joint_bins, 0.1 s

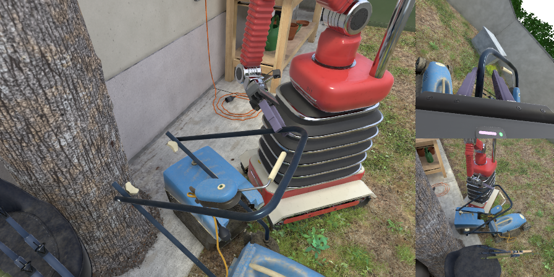R joints -8 47 126 -87 -75 -36, 413 317 797, -5 97 -26, 72 21 66, 42. Camera 805 917 1348, -19 -74 -65, -96 26 -2

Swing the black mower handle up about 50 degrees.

128 128 128 128 128 128 99
